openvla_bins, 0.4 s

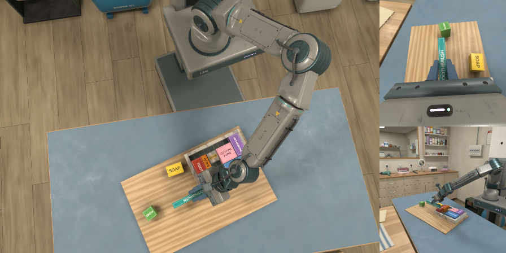R 16 232 973, -63 46 62, -46 -87 18, 18. Base. Camera 1105, -1 -20 -98

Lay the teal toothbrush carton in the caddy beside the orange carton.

156 51 134 129 127 131 34 128 128 128
